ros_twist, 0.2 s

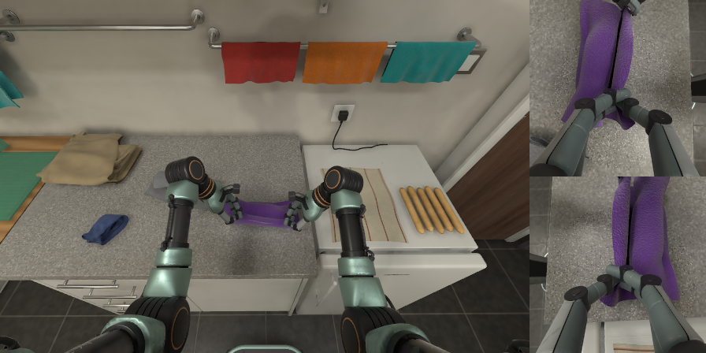R 494 -77 208, 2 49 -87, 100 0 2, 0, tips 0 -4 144, 12 -8 142, -12 8 146. L 510 85 223, 2 -45 -89, -100 1 -3, 0, tips 0 4 144, 12 9 141, -12 -7 147. Base. Head 0 50. Camera 131 0 868, 64 0 -77, 0 -100 0

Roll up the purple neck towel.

right_twist: {linear: {x: 0.017, y: 0.000, z: 0.007}, angular: {x: -0.08, y: 0.10, z: 0.00}}
right_gripper: {position: 0.000}
right_thumb: {thumb_x: 0.000, thumb_y: 0.000, thumb_z: 0.000}
right_index: {index_x: 0.000, index_y: 0.000, index_z: 0.000}
right_middle: {middle_x: 0.000, middle_y: 0.000, middle_z: 0.000}
left_twist: {linear: {x: 0.023, y: 0.000, z: 0.011}, angular: {x: 0.00, y: 0.10, z: 0.00}}
left_gripper: {position: 0.000}
left_thumb: {thumb_x: 0.000, thumb_y: 0.000, thumb_z: 0.000}
left_index: {index_x: 0.000, index_y: 0.000, index_z: 0.000}
left_middle: {middle_x: 0.000, middle_y: 0.000, middle_z: 0.000}
cmd_vel: {linear: {x: 0.000, y: 0.000}, angular: {z: 0.00}}
head: {pan: 0.00, tilt: 0.00}
